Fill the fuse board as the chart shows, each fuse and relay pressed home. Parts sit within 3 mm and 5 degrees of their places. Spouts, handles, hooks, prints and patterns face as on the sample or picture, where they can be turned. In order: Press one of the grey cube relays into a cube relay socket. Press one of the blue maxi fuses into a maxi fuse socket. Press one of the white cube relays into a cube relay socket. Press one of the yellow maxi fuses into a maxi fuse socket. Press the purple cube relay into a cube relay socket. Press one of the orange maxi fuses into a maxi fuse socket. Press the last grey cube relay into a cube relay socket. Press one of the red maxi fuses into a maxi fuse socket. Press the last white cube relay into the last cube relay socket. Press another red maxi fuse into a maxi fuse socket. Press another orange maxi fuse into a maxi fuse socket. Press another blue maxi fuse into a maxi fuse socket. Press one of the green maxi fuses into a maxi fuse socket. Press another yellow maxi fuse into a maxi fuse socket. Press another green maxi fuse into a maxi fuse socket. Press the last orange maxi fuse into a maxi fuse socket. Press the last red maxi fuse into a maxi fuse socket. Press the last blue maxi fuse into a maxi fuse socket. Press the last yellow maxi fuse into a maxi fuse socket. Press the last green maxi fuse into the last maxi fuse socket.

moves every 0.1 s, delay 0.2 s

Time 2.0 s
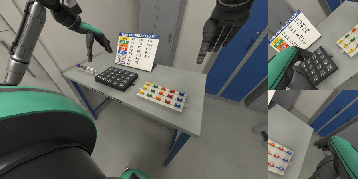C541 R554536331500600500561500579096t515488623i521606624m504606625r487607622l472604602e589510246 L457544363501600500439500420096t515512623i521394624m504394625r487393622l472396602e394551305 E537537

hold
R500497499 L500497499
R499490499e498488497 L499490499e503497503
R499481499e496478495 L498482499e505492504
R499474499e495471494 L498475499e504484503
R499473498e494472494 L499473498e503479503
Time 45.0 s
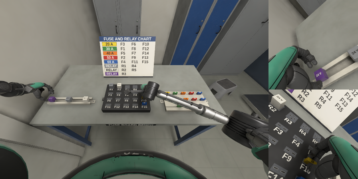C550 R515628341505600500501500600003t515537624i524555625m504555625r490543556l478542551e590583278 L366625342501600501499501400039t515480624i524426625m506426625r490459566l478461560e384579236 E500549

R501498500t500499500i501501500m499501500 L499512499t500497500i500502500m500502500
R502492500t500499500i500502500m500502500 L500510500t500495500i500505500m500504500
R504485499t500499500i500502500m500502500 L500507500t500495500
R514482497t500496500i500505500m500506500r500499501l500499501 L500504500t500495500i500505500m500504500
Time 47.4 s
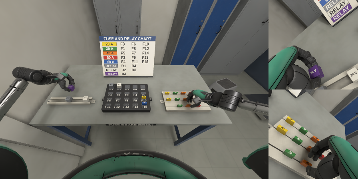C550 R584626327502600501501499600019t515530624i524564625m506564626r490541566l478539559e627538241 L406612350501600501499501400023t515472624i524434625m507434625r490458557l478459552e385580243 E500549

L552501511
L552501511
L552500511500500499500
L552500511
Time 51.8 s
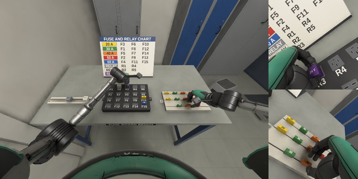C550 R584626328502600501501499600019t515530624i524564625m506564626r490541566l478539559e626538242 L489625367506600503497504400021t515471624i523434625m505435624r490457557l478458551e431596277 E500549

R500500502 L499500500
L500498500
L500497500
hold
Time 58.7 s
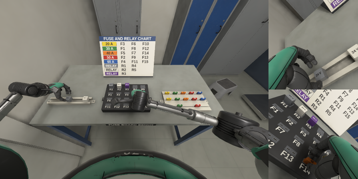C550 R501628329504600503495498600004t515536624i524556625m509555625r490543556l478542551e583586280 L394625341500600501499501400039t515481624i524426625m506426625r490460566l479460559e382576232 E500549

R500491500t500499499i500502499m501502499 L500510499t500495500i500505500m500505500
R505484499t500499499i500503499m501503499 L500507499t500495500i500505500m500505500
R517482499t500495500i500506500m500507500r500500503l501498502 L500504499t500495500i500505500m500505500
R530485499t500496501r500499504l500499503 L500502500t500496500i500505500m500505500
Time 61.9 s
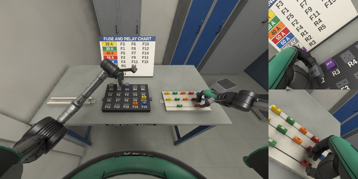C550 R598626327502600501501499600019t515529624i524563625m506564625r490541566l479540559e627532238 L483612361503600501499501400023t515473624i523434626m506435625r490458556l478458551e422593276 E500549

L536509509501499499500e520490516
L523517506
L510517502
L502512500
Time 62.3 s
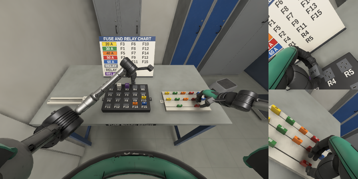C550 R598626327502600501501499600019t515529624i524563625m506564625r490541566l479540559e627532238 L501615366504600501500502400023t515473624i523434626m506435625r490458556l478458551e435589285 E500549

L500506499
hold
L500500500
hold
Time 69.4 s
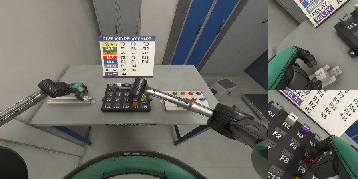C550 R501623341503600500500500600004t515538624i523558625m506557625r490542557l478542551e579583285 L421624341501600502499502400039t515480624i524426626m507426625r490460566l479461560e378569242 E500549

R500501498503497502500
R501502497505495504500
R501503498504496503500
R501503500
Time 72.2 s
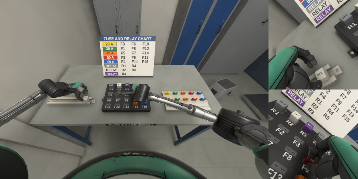C550 R501628340499600505494495600003t515538624i523557625m506556625r490543556l478542551e583585281 L422624341501600502499502400039t515480624i524426626m507426625r490460566l479461560e378569242 E500549

R500497500 L501512499t500497500i500504500m500503500
R501491500t500499499i500502499m499502499e503495503 L501510499t500495500i500506500m500505500
R505485500t500499500i500503500m499502500e506493504 L500507499i500506500
R516482500t500495500i500506500m500506500r500499501l500499501e515491499 L500504500t500496500i500506500m500505500
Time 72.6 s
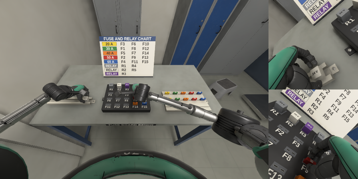C550 R501627340499600505494495600007t515535624i523558625m506557625r490543556l478542551e583585281 L422629341501600502499502400036t515479624i524428626m507427625r490460566l479461560e379571241 E500549

R529484499t500495500i500504501r500499502l500498504e525490493 L500502500t500496500i500506500m500505500
R541490500r500498506l500499503e534487486 Lt500496500i500506500m500505500
R549498500499501500500r500499504l501499506e539485479 Lt500501500i500502500m500505500
R552500500r500497504l501499504e539481476 Lt500496499i500503499m500501499
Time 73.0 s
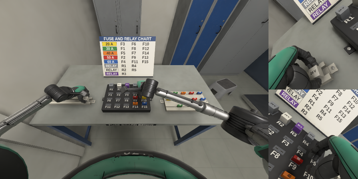C550 R510620340499600505494495600017t515531624i523563625m506563625r490542558l478540553e589581281 L422631341501600502499502400026t515475625i524434626m507433625r490460566l479461560e380572241 E500549

R552500500499501500500r500498503l501499504e537478475 L500499499t501491498i499505498m499503498r500499499l500499498
R552500500499501500500r500499503l500500502e535476474 L500494499t502485497i499507498m499504498r500500497l501500497
R552500500499501499500l500500502e532474473 L500486500t502486497m499505498l501499497
R552500500 L501476500i499508498m500506498r500500497l501499497
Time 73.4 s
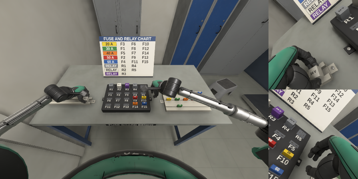C550 R532620340499600504496496600018t515530624i523563626m506563625r490539563l479539558e605573271 L422630341501600502499502400024t515474624i524435626m506434625r490460565l478461559e380572241 E500549

R552500500499501500500r500501501 L503467501r500500497
R552501500499502500500r500501501 L514464504l500500498
R552501500r500501501 L527467508r500500497l500500498
R553501500r500500501 L540481511499500499500
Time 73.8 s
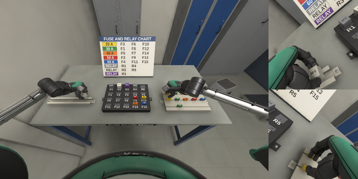C550 R555620340500600503497497600018t515530624i523563626m506563625r490540565l479539560e618561259 L423619341501600502499502400023t515474624i524436626m506435625r491460561l479460555e378568242 E500549

R553502501499501499500 L549494514r499499497l500499498
R552504501 L554501515
R550506500499501500500 L556501515
R544509500 L556501515500500499500r500499499l500499498
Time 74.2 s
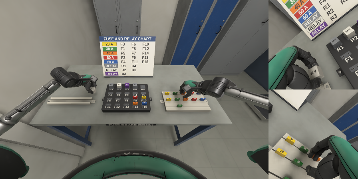C550 R578621340501600502499498600018t515530624i523563626m506563625r490540566l479539560e624549249 L442612346502600501499501400023t515474624i524436626m506435625r490460558l479460553e385577253 E500549

R536511500500501499500 L555501515
R525510500500502499500 L554501515
R516507500 L554501515t501487497r500499499
R508504500 L554501514501500499500e540504528
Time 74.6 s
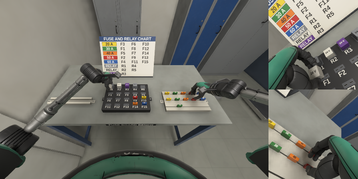C550 R596625340501600501500499600018t515530624i523563626m506563625r490540566l479539560e626542244 L466612352502600501498501400023t515474624i524436626m506435625r490459557l478458551e402588267 E500549

L554500514
L554500515
L554500515
L554501515500500499500
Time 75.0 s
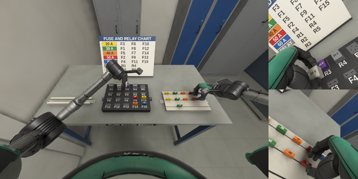C550 R599626340501600501501499600018t515530624i523563626m506563625r490540566l479539560e626542244 L489612358503600501498501400023t515474624i524436626m506435625r490458556l478458551e421590280 E500549

L552502514
L540509511501499499500
L525517507
L511518503
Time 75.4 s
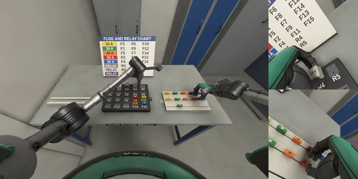C550 R598626340501600501501499600018t515530624i523563626m506563625r490540566l479539560e626542244 L512613364503600501498501400023t515474624i524436626m506435625r490458556l478458551e441587288 E500549

L502513501501500498500
L499507500
hold
hold
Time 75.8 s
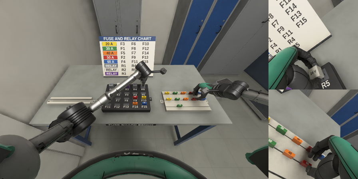C550 R598626340501600501501499600018t515530624i523563626m506563625r490540566l479539560e626542244 L517619366505600502499502400023t515474624i524436626m506435625r490458556l478458551e447586288 E500549

hold
L501501499499499500500
L501502499498497500500
L501502499
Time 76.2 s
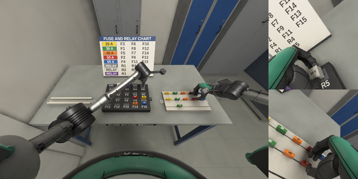C550 R598626340501600501501499600018t515530624i523563626m506563625r490540566l479539560e626542244 L517619366505600502499502400023t515474624i524436626m506435625r490458556l478458551e447587288 E500549

L500503500
L499504501
L498504501
L498505500
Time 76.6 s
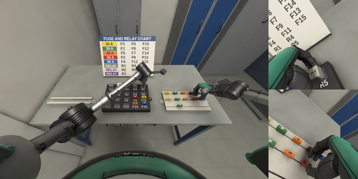C550 R598626340501600501501499600018t515530624i523563626m506563625r490540566l479539560e626542244 L518621366505600501502500400023t515474624i524436626m506435625r490458556l478458551e448587288 E500549

L499507500
L500506500
hold
R500500500499500500500
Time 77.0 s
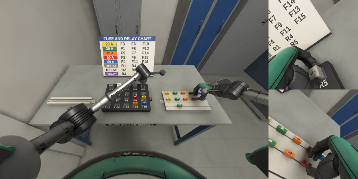C550 R598626340501600501501499600018t515530624i523563626m506563625r490540566l479539560e626542244 L517622366505600501502501400023t515474624i524436626m506435625r490458556l478458551e448587288 E500549

hold
hold
L499508499t502482495i499510497m500506498r500499500l500500501
L498513499t503470489i498516495m499512496r500500501e497500499
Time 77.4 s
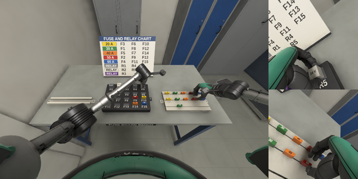C550 R599626340501600500501500600018t515530624i523563626m506563625r490540566l479539560e626542244 L517622366505600501502501400023t515474624i524436626m506435625r490458556l478458551e448587288 E500549

L497516499t505460482i497521492m499518493
L497519499t505460482
L497520499t505461482m499519492r499499499
hold
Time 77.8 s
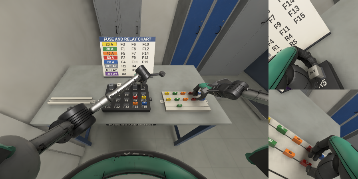C550 R599626340501600501501499600018t515530624i523563626m506563625r490540566l479539560e626542245 L518624367506600502501502400021t515472624i525436625m506435625r490458557l478458551e447587288 E500549

L498510500l500500499
L499504500
L499500500
L500497501
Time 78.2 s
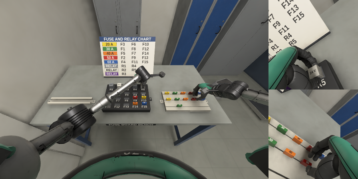C550 R598626340501600501501499600018t515530624i523563626m506563625r490540566l479539560e626542245 L518625366505600502501502400021t515472624i525436625m506435624r489457556l478458551e447587288 E500549

L500497500499500500500
hold
hold
R500504500 L500498500t504469488i497516494m499514494
R500509500 Lt501489497i499505498m500505498
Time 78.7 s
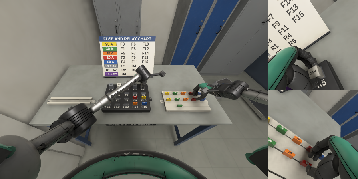C550 R598626340501600500501500600018t515530624i523563626m506563625r490540566l479539560e626542244 L517624366505600500502500400021t515473624i525436626m506435625r489457556l478458551e448587287 E500549

R499510500 Lt500501500i500499500m500499500
R500509500t500502500i500497500m500498500 L500496500
R501508499t500504500i500494500m500495500 L498490499i500499500m500499500
R500506499 L495483498t500500499i500499500m500499500
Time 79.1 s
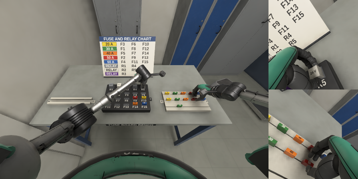C550 R598629340501600500501500600018t515530624i523563626m506563625r490540566l479539560e626544245 L518624366505600500502500400024t515474624i525435625m507435625r489457556l478458551e448587287 E500549

R499503500t500504500i500494500m500495500 L485480495t500504500i500495500m500496500
R499501500t500503500i500494500m500495500 L473480491t500509500i499489500m500489500r500500503l500501501
Rt500503500i500494500m500495500 L461484488t500510500i499489500m500489500r501503506l501502505
R500499499t500499500i500499499m500497500 L453489486t500506500m500493500r500501504l501501504
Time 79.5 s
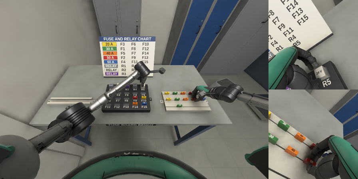C550 R598632340501600500501500600009t515534624i523557626m506558625r490540566l479539560e625545245 L514618365505600500502500400028t515475624i525433626m507432625r489457556l478458551e445587288 E500549

R500495499t500505498i499496498m500499498l500500499 L449492484r500502506l501501506e455506485
R500488499t501511497i499495498m500497498r500500497l500500497 L448492483500501501500r500501505
R500476500t501515495i499493497m500496497l501500497 L449491484r500502503l501501504
R497468499t501513496r500500497 L449491484r500500502l500500502
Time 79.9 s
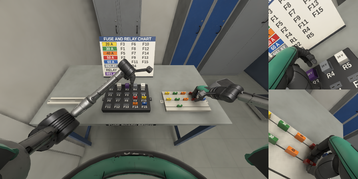C550 R599631340501600500501500600007t515533624i524555626m506555625r490540566l479539560e626545245 L496613359505600501502500400047t515484624i524422626m507422625r490459562l478460555e429590282 E500549

R481469498i498492497m499494497r500500497l501501497 L448491484499500501500
R464476496r500500497 L448491484l500500501
R452486495r500500497 L449491484
R447495495t502512496r500500497l500500498 L449491485500501501500e460483472
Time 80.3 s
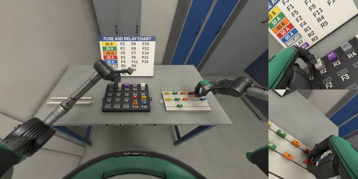C550 R595620340501600501501499600004t515536624i524554625m506556625r490540562l479539556e626540243 L473609353504600501501501400047t515485624i524422626m507422625r490460566l478461559e410589273 E500549

R445500495 L450491485e460479471
R444500495500499500500m500494498r500501497l500500498e491528523 L449491485
R444500494e487530526 L449491484
R444499495e483532528 L449490484
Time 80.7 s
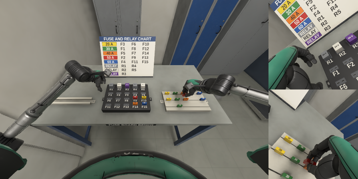C550 R573616338502600501501499600004t515536624i524554626m506556625r491540559l479540553e625547248 L451606346503600501500501400047t515485624i524422626m507422625r490460566l478461560e393583261 E500549

R445500494r499501499l500501499 L450490485
R445500494 L451491485500501501500e476463464
R445500494500499500500 L452490485e485474463
R444500494r500502499l500501499 L452490485500501500500
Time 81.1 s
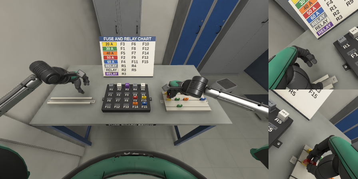C550 R549616335501600501500499600004t515535624i524554626m506556625r490541557l479540552e618561260 L429602339503600500501500400047t515485624i524422626m507422625r490460566l478461560e378569246 E500549

R444500495 L450491485
R445500495 L450492485500500501500
R445500494e455520528 L455493486
R444499494e452515526 L463494488
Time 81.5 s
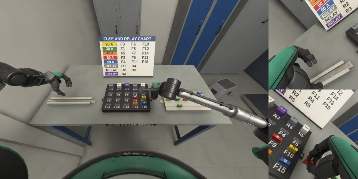C550 R525616333501600501500499600004t515535624i524554626m506556625r490543556l478542551e602575273 L407599333503600501499501400047t515485624i524422626m507422625r490460566l478461560e376565230 E500549

R444499494500499499500e450513522 L473495492
R447501494e451510518 L482496495500501501500
R458508495 L491499497
R471514497
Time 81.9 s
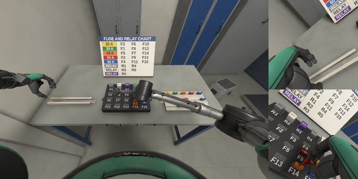C550 R501616331502600501499499600004t515535624i524554626m506556625r490543556l478542551e582582284 L391596328501600501500501400047t515485624i524422626m507422625r490460566l478461560e379569223 E500549

R485515499
R496512499
R500506499
hold
